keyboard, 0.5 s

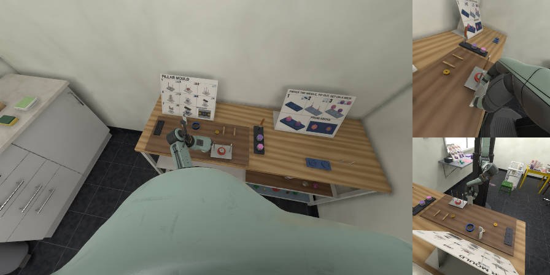R -13 820 444, 3 95 30, 99 0 -11, 23, tips 19 28 148, 20 85 150, 8 54 76, -14 52 67. Camera 943, 0 86 52, 100 0 0

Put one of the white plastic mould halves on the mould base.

> a2 r11 s26 k1 q2 x15
